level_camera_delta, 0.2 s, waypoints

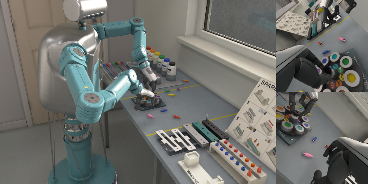R 46 652 1105, 0 100 0, 91 0 42, 28, tips 17 17 106, 16 76 107, 6 44 74. L 76 655 1312, 1 100 1, -70 0 72, 7, tips 18 -32 124, 15 -63 125, 7 -45 62. Base. Camera 725, 1 45 89, 100 -1 0

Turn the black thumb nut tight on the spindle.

R500500500500500500499t500500500i500500500m500500500 L495499496499518501493t504461480i508538479m500500500 B500500500
